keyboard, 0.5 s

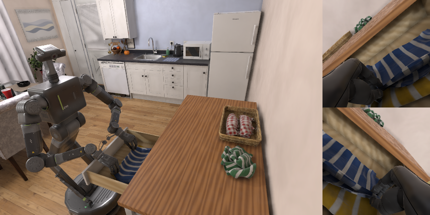R -346 903 824, 29 95 -11, 88 -31 -35, 0, tips 14 36 124, 21 51 126, 4 52 125, -13 48 121, -28 49 109. L -267 902 1022, 29 95 -12, -88 31 36, 0, tips 13 -37 125, 21 -52 126, 3 -52 126, -13 -47 122, -28 -49 109. Base. Camera 1674, -3 48 88, 100 6 0

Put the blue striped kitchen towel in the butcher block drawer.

R> a3 f4 w1 j1 x1 thumb 0 -4 2 index 0 3 1 middle 0 3 1 ring 0 1 1 little 0 2 0 L> a2 f4 w1 thumb 0 4 2 index 0 -3 1 middle 0 -3 0 ring 0 -3 0 little -1 -2 1
